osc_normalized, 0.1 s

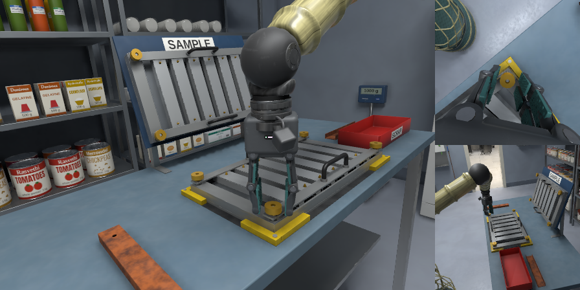R 712 93 65, 0 0 -100, 97 26 1, 40. Base. Camera 577 499 295, 48 -83 -29, -87 -48 -8

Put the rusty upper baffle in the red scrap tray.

[0.020, 0.024, 0.046, 0.000, 0.000, -0.081, 0.28, 0.000, 0.000, 0.000]
